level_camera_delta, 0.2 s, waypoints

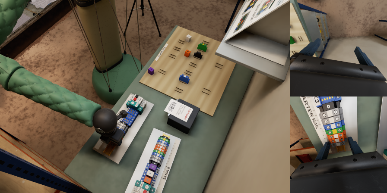R -141 901 302, 0 100 0, 88 0 -48, 60. L 485 700 1213, 0 100 0, 74 0 67, 110. Base. Camera 953, 0 86 50, 100 0 0

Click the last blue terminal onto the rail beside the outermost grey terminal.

R512463511500500500500 L500500500500500500500 B500500500
